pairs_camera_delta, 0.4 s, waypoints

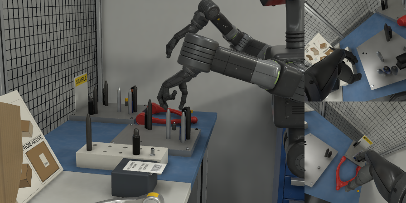R 127 -194 1899, -1 97 22, -97 -6 22, 96, tips 15 -12 123, 21 106 124, 4 106 125, -13 107 122, -28 104 102. L 75 15 1607, -1 97 24, 99 5 -15, 38, tips 15 -21 124, 23 -73 125, 6 -73 126, -10 -41 66, -21 -39 59. Base. Camera 562, 0 -97 -23

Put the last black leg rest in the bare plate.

R: position x=-1 y=+0 z=-1 rotation rx=+0.1 ry=+0.0 rz=-0.1 thumb thumb_x=+0 thumb_y=+0 thumb_z=+0 | L: position x=-110 y=+33 z=-132 rotation rx=-0.3 ry=+15.8 rz=+3.2 thumb thumb_x=+0 thumb_y=+0 thumb_z=+0 index index_x=+0 index_y=+0 index_z=+0 middle middle_x=+0 middle_y=+0 middle_z=+0 ring ring_x=+0 ring_y=+0 ring_z=+0 little little_x=+0 little_y=+0 little_z=+0 | base forward=+0 left=+0 turn_left=+0.0
